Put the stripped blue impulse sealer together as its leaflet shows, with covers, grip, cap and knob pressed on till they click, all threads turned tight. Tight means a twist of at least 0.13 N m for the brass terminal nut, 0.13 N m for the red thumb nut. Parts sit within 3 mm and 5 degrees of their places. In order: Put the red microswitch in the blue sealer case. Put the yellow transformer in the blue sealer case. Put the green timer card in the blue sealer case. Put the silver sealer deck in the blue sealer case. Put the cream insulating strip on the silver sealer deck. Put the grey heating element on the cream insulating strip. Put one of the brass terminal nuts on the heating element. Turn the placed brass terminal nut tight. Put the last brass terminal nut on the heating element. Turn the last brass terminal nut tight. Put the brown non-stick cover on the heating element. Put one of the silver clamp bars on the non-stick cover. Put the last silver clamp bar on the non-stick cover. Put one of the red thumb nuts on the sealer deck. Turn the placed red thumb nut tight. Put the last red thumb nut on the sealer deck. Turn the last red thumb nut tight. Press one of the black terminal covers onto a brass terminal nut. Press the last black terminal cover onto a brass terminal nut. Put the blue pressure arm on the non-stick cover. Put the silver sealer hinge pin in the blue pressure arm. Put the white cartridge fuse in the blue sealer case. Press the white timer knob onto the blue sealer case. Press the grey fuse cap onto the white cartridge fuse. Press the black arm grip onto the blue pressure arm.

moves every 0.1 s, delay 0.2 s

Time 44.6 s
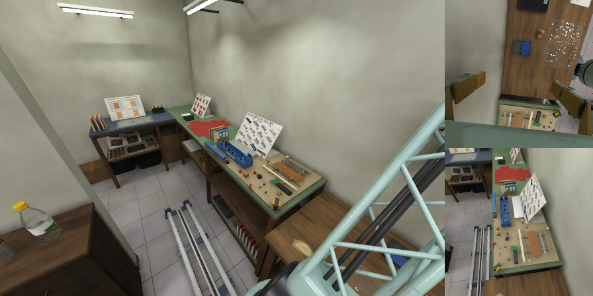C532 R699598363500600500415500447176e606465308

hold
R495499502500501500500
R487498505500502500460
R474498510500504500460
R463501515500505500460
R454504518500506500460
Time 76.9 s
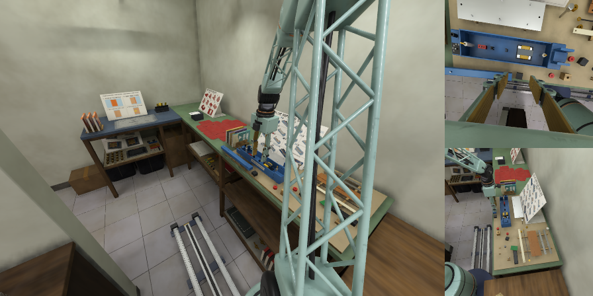C532 R551623431501600499553499415065e542461342

hold
R502496499500503500500
R504492497501507500500
R506490494502511501500
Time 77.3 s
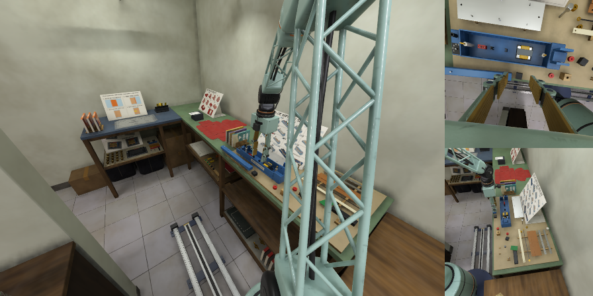C532 R551623431500600500553500415065e542461342

R507491493503515501497
R510494492503518501500
R511495491503519502500
R511496491503519502500
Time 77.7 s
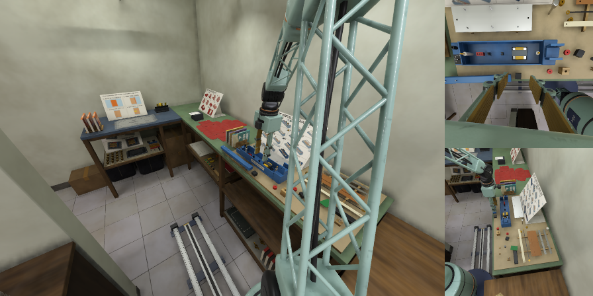C532 R554619429499600503537503407063e543459337

R510497491503519502500
R510497491503519502500
R511497491503519502500
R510498491502519503500
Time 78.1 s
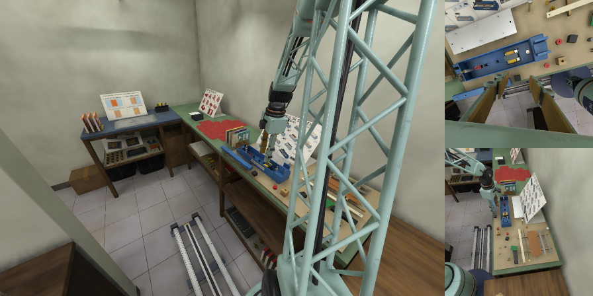C532 R558617425498600508510509401062e545456331

R511498491502519503500
R511499491502519503500
R510499491503519503500
R510500491502519503500
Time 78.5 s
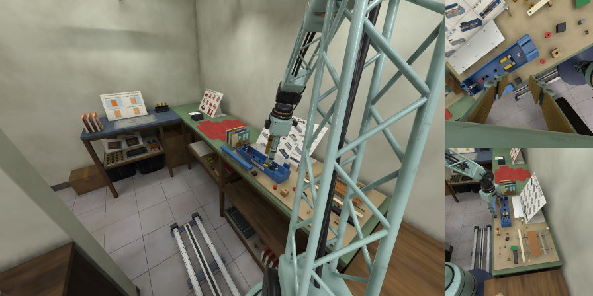C532 R562617421496599512485512402062e547454325

R510499491502519504500
R511499491502519504500
R511499491502519504500
R510500491502519504500
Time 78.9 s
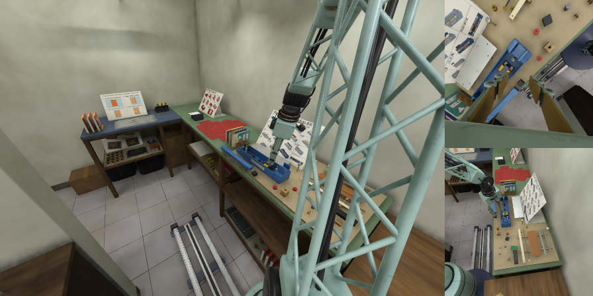C532 R567616417495598518455513412062e549452320

R511501491502519504500
R511500491502518505500
R510500491502518505500
R510500491502519505500
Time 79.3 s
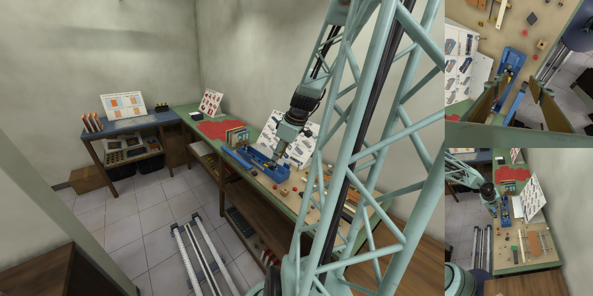C532 R571616414494597523432512428062e550451316

R510500491502519505500
R511501491502518506500
R511501491501518506500
R511501491501519506500
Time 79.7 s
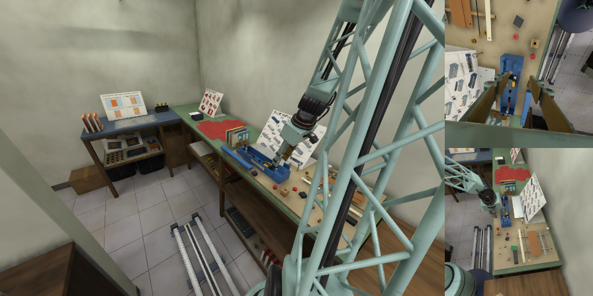C532 R576616410493596528414508449062e552450311

R510501491501519506500
R510501491502518507500
R510501491502518507500
R511502491501518507500
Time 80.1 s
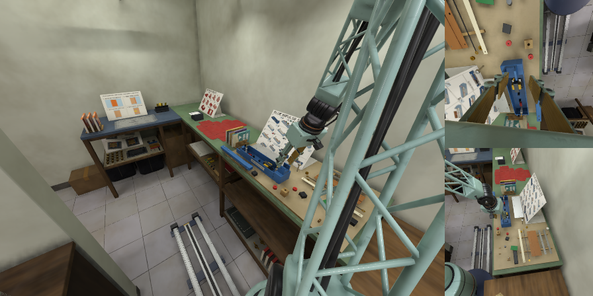C532 R580617407492595531404501471062e554449308

R511501492501518507500
R511502491501518508500
R510502490501517508500
R510502491501517508500
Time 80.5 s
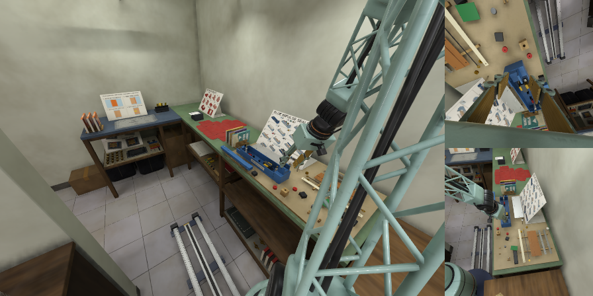C532 R584617403490593537401489500062e556448305

R511502492501518508500
R511502491501518508500
R511502491501517509500
R510502491501517509500
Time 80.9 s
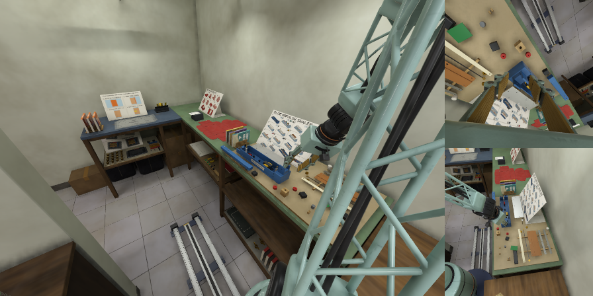C532 R589618399489590541406477525062e558448303

R510503491500517509500
R510503491500517509500
R511503491501517509500
R511503491501517510500
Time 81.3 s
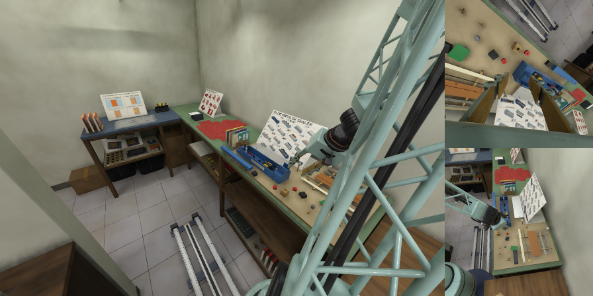C532 R593619395487588545419465546062e561448302

R510503491500517510500
R510503492500516510500
R510503491500516510500
R511503491500516511500
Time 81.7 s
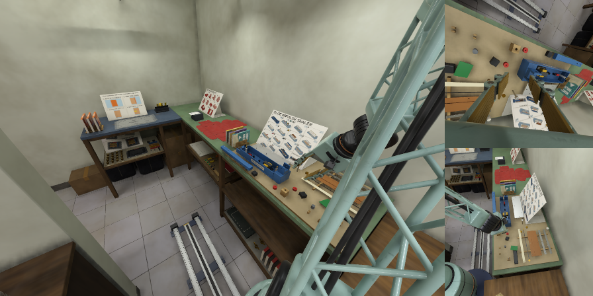C532 R597620391486586550439453564062e565449301

R510503492500515510500
R507502495500510506500
hold
hold
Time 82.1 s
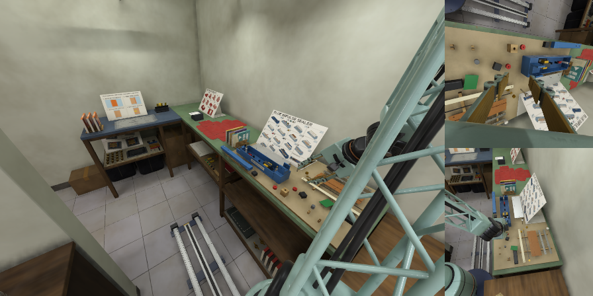C532 R602621388485583553461445574062e569450300

hold
R504502496500506505500
R508503493501513509500
R512504491501516512500
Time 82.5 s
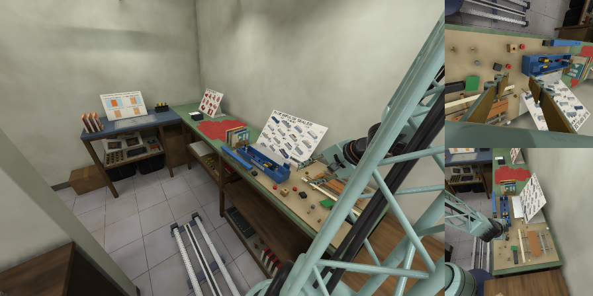C532 R602621388485583554463445575062e570450300

R511503491500516512500
R511504491500516512500
R510504491500515512500
R510505491500515512500
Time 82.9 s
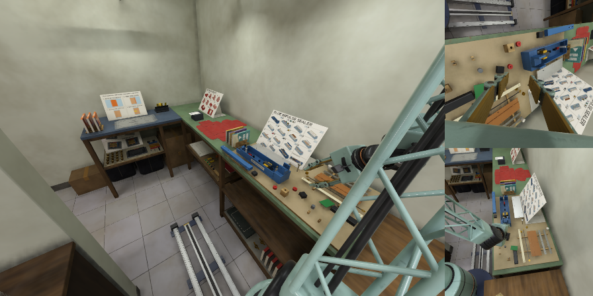C532 R606623384484580558491441580062e575451300

R511505491500515513500
R510505491500515513500
R511505491500515513500
R510506491500514513500
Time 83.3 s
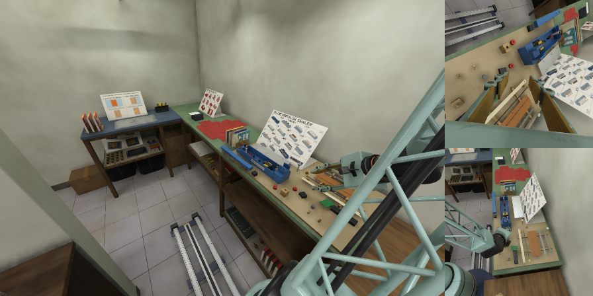C532 R611624380483577562520441578062e582453299

R511506491500514513500
R511506492499514513500
R510506492499514513500
R511507491499514514500
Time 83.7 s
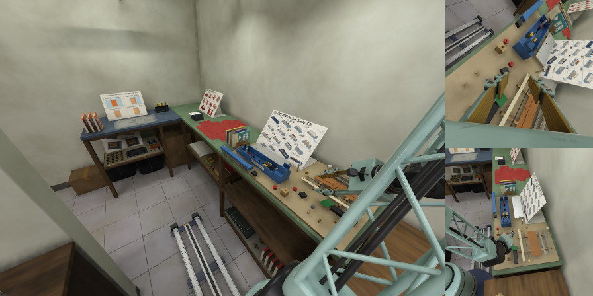C532 R614626377482574565543446572062e590455299

R511507491500514514500
R511508491500513514500
R510508491500513514500
R511509491499513514500
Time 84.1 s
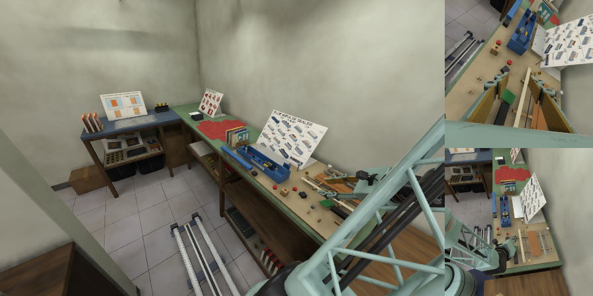C532 R619629373481570569569459560062e598458298

R510510491499513515500
R510512491499513515500
R511514491500513515500
R509515492500511513500
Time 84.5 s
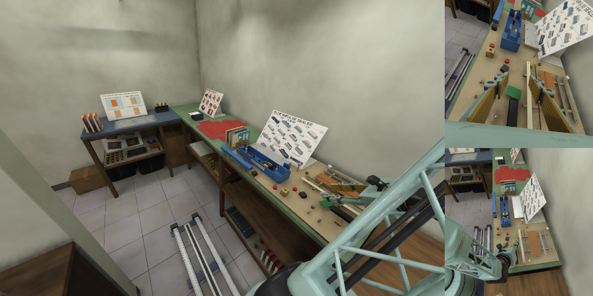C532 R624633369480566572586477545062e608463296

R509517494499509511500
R505516496499506508500
R504514497499504505500
R502510498
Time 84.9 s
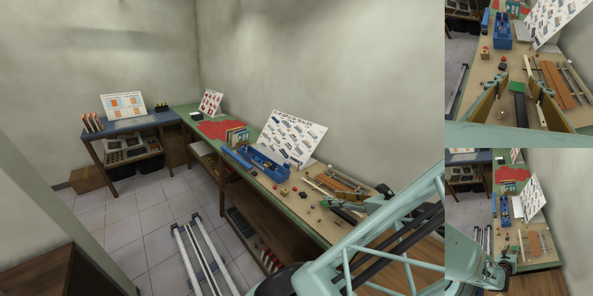C532 R627640366479563575595493532062e621470295

R500506499
R500503500500501500500
hold
hold
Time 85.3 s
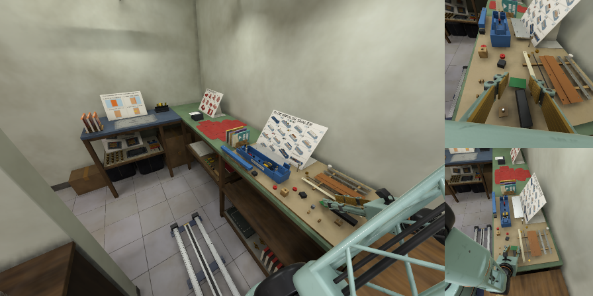C532 R628643365479562576596496529062e627474296

hold
hold
R500505500499500500509
R500511500
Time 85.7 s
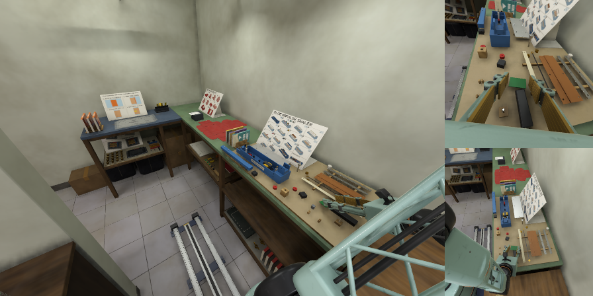C532 R628644366480562576596496529062e627474296

R500514500499500499500
R500512500
R499509500
R500506500
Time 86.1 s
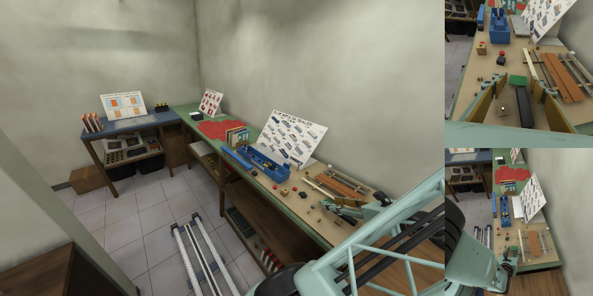C532 R628647366480563575596496529071e630477297

R500503500
hold
R500500500500500500476
hold
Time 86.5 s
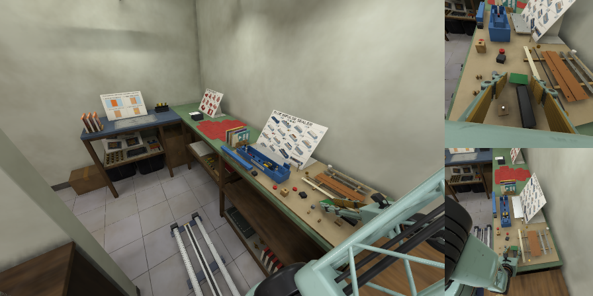C532 R628650366480563575596496529071e633479298

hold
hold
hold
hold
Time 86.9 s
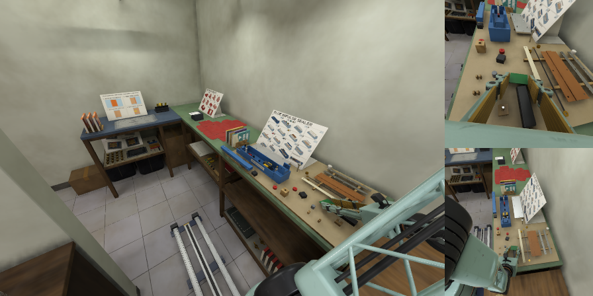C532 R628650366480563575596496529055e633479298

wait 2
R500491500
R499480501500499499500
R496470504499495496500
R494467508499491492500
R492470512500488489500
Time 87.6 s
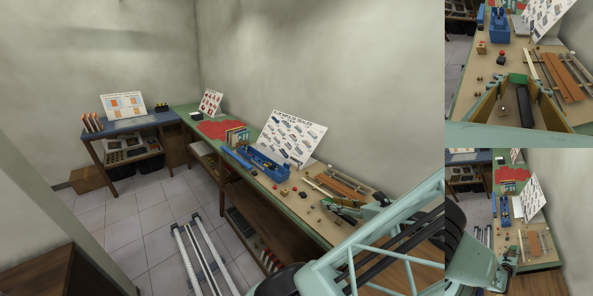C532 R628646366480563575596496529055e629476297

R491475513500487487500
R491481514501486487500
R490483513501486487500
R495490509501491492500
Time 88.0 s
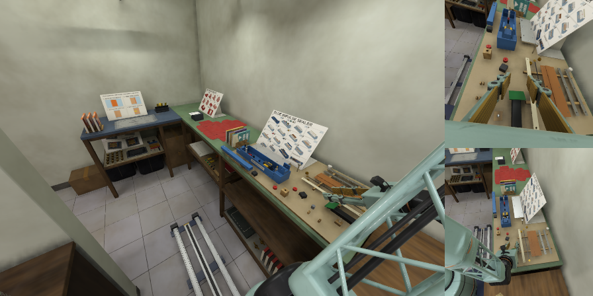C532 R625634370479567571588483543047e610464297

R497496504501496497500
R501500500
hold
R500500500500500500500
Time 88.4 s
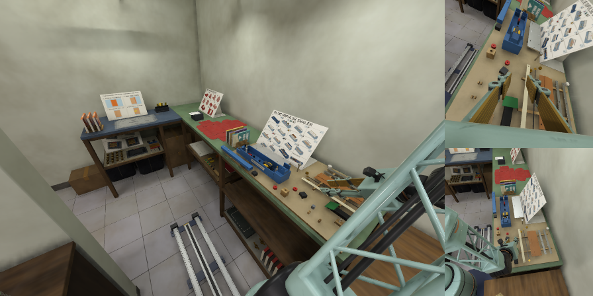C532 R622629374478570568579472555047e602460298

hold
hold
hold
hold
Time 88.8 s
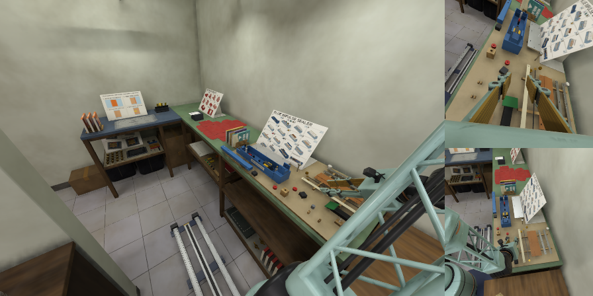C532 R622630374478570568579472555047e602460298

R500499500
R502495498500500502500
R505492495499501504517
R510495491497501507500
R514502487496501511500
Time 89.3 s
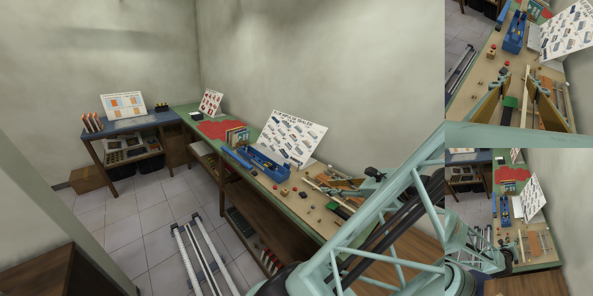C532 R623628373477570568579473555047e602460298

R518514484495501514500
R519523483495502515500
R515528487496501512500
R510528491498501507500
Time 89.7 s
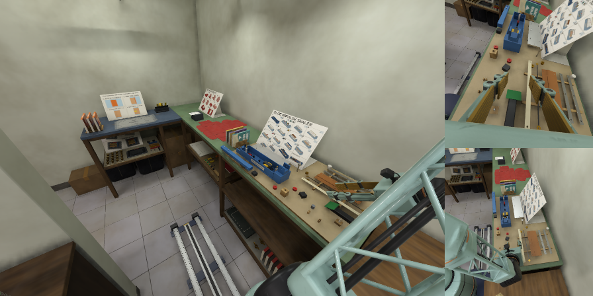C532 R629630367467569564583489554064e609463296

R504522495498501503500
R502515498
R501508499499500500500
R500505500
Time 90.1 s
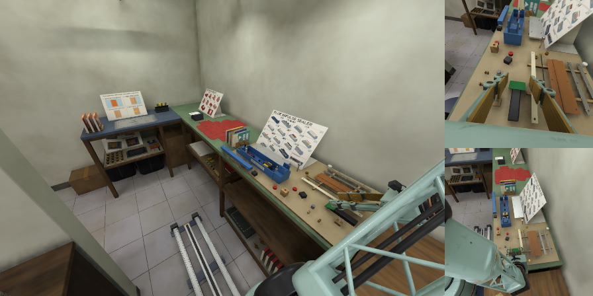C532 R632641364461567563585500553064e625473297

hold
hold
hold
hold
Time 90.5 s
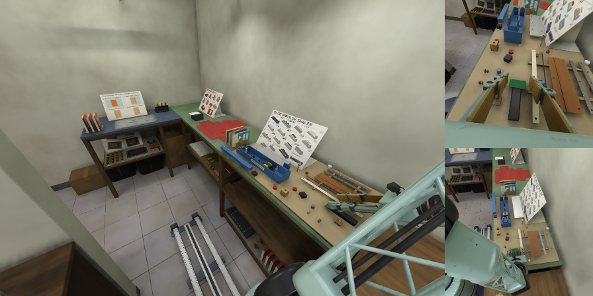C532 R632642364461567563585500553064e627475298

hold
R501505499499500499507
R501510498
R500512499
R500511500
